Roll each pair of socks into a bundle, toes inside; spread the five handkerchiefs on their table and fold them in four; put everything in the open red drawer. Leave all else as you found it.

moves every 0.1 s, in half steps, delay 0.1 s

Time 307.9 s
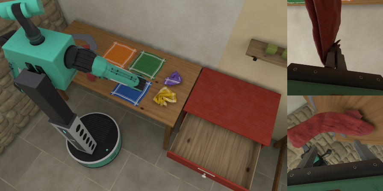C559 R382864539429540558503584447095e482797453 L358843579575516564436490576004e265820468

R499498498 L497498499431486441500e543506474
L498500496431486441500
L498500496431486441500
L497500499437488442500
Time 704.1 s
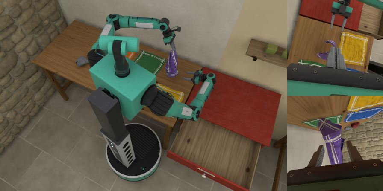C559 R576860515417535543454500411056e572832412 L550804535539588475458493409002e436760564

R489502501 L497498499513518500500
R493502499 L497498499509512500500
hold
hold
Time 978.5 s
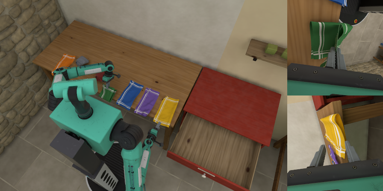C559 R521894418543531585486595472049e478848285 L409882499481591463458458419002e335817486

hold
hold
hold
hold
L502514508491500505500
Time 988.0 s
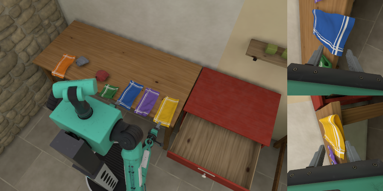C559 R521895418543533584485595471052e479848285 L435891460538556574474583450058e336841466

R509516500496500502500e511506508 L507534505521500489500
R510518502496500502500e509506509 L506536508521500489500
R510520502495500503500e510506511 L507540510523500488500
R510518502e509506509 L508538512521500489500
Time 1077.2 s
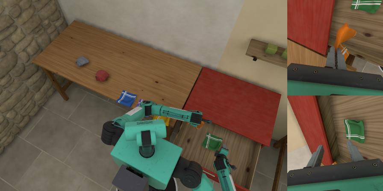C559 R632880366535565568470576443060e617833236 L591872419519590539459543420004e495846430

L536550518485500506500
L521550519488500504500
L512552523495500503500
L509558522496500502500
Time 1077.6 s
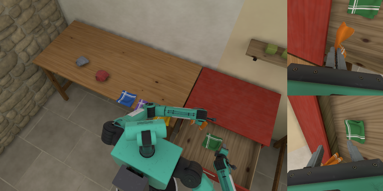C559 R632880366535564568471577443060e617833236 L598883424515594529457533416004e500847426

L510564520496500500500
L510566520496500500500
L507564519496500502500
L506562515496500502500
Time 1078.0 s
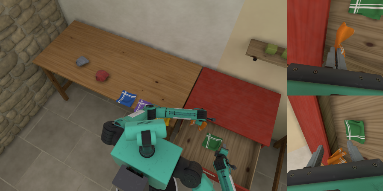C559 R632880366535564568471577443060e617833236 L601898429513596526457529415004e501849423

L505558511
L504550507496500500500
L500544504
L498536501500500500500
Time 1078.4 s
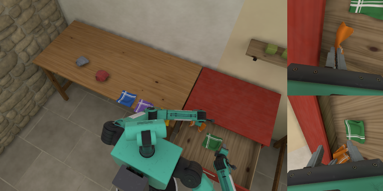C559 R632880366535564568471577443060e617833236 L602910431512596523456526414004e502852419

L495528496504502498500
L494520492
L492518488505500497500
L490516485509498495500
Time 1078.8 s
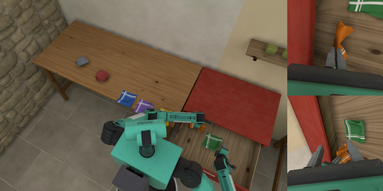C559 R632880366535564568471577443060e617833236 L601917430513596525456528415004e502854417

L488514481512498494500
L485512476512500494500
L484512472512500494500
L484510472514500493500e484514499
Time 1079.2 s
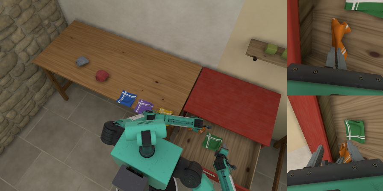C559 R632880366535564568471577443060e617833236 L599920425517593534458538418004e498858416

L482512473514500493500
L483514475514500493500
L487516475513500491500
L487518475513500491500
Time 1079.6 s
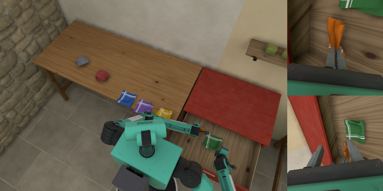C559 R632880366535564568471577443060e617833236 L596923420522587543460549422004e494862415

L486520478514500493500
L487520480514500493500
L487522480514500493500
L487522480511500495500
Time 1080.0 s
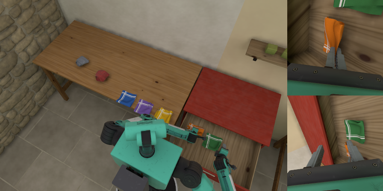C559 R632880366535564568471577443060e617833236 L594928415527581552463559428004e491866413

L487524480507500496500
L488526481505500497500
L490524485504498498500
L493514490
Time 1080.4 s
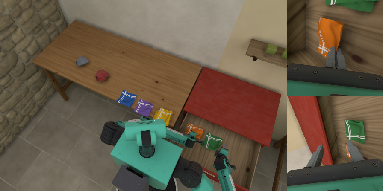C559 R632880366535564568471577443060e617833236 L591934411529577557465564432004e490869409

hold
L497498499
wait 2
L495504496
L494512492
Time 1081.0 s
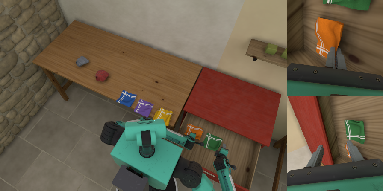C559 R632880366535564568471577443060e617833236 L591935410529577557465564432004e490870408

L495516489
L495514489
L495508491
hold
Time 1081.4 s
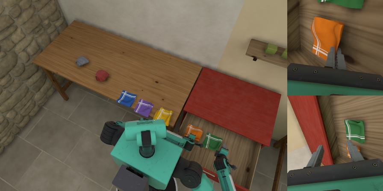C559 R632880366535564568471577443060e617833236 L590939408529577557465564432004e489872406

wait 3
L498498501
hold
L498498501
L498498501
hold
hold
L499496503500500500505
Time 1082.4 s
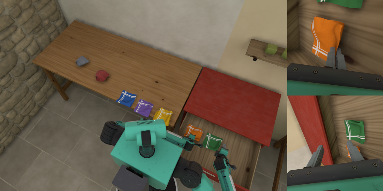C559 R632880366535564568471577443060e617833236 L590939408529577557465564432004e489872406

L500494504500500500512
L500492504
L500492504500500500508
L501492506
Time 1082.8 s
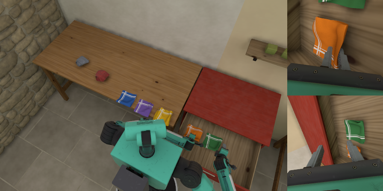C559 R632880366535564568471577443060e617833236 L590938409529577557465564432023e489871406

hold
L497496495
L491496487
L488494481
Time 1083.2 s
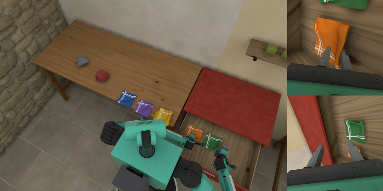C559 R632880366535564568471577443060e617833236 L590937409529577557465564432024e489871407

L488496481502500499503
L489496483e500500500
L489496483500500500500
L491496482
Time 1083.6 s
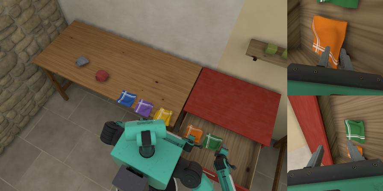C559 R632880366535564568471577443060e617833236 L588937405529576558465565432027e488872406

L489494483500500500504
L493474490
L496454497500500500505
L498444501
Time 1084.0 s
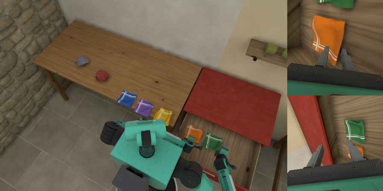C559 R632880366535564568471577443060e617833236 L587934402529576557465564432031e487872406

L498444501500500500504
L498444501
L498448501
L498466501e506488512
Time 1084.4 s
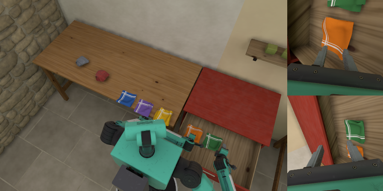C559 R632880366535564568471577443060e617833236 L587923402529577557465564432040e487870410

hold
hold
hold
L515506508498510501492
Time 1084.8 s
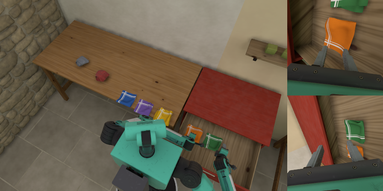C559 R632880366535564568471577443060e617833236 L587919402529577557465564432040e488869412

L532514519495518503484
L538516526493520504500
L537514524493520504492
L536514522495520503500
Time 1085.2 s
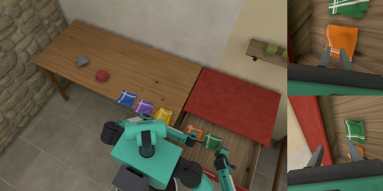C559 R632880366535564568471577443060e617833236 L594922407534580550455561434016e489867413

L536514522495520503493
L536514522496520505500
L536514522496520505493
L536516522493520504500
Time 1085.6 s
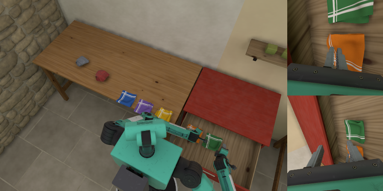C559 R632880366535564568471577443060e617833236 L602926412538583542443556440000e493863415

L533518521493520504500
R497498499 L525524519496512502500
L519534515
L516540510
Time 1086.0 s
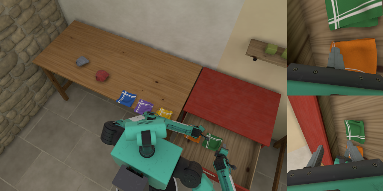C559 R632880366535564568471577443060e617833236 L609930417540585535436553444000e498860414

L513538512
L505526506
L497516504
L495510498
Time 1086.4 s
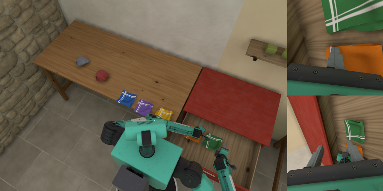C559 R632880366535564568471577443060e617833236 L612939419540585535436553444000e502860409

L492508497
L490506498
L488504499
L487502497
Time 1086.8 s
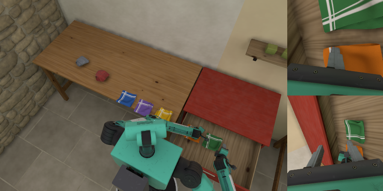C559 R632880366535564568471577443060e617833236 L610941419540585535436553444000e501861408

L487500497
L487500497e495498507
L487502497
hold
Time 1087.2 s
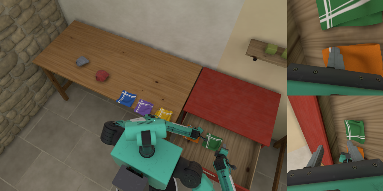C559 R632880366535564568471577443060e617833236 L608941418540585535436553444000e499862410

hold
L496500500
hold
hold
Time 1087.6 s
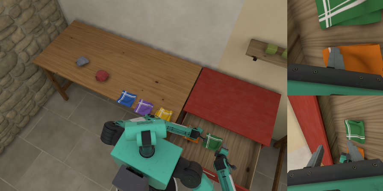C559 R632880366535564568471577443060e617833236 L607941418540585535436553445000e499862411

hold
L494478496
L490454494
L489442492
L486444489500500500510
